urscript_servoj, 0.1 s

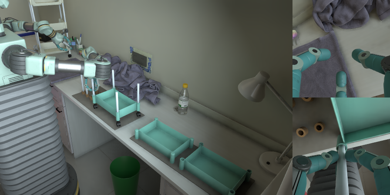R joints 79 35 -90 111 -134 106 -1, 449 -134 932, 0 0 -100, -72 -70 0, 13, tips 0 -13 146, 13 8 146, -13 7 146. L joints 86 67 -84 129 -155 89 -48, 533 314 1075, 67 2 -74, 3 -100 0, 39, tips 0 28 147, 24 -14 147, -24 -14 147. Torso joints 424. Base. Camera -263 -1387 1699, 59 62 -51, 73 -68 2
servoj([1.3774, 0.6050, -1.5681, 1.9429, -2.3451, 1.8436, -0.0097]) # right
rq_move(232) # right
set_thumb([0.000, -0.013, 0.146]) # right
set_index([0.013, 0.008, 0.146]) # right
set_middle([-0.013, 0.007, 0.146]) # right
servoj([1.4942, 1.1613, -1.4576, 2.2449, -2.6984, 1.5554, -0.8444]) # left
rq_move(184) # left
set_thumb([0.000, 0.028, 0.147]) # left
set_index([0.024, -0.014, 0.147]) # left
set_middle([-0.024, -0.014, 0.147]) # left
set_torso([0.424])
set_base([0.000, 0.000, 0.0000])

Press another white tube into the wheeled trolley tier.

servoj([1.4540, 0.6097, -1.5429, 1.9716, -2.2924, 1.9027, -0.0195]) # right
rq_move(202) # right
set_thumb([0.000, -0.027, 0.146]) # right
set_index([0.024, 0.014, 0.146]) # right
set_middle([-0.024, 0.014, 0.146]) # right
servoj([1.5254, 1.0440, -1.4830, 2.2740, -2.7924, 1.7138, -0.7596]) # left
rq_move(183) # left
set_base([0.000, 0.000, 0.0003])
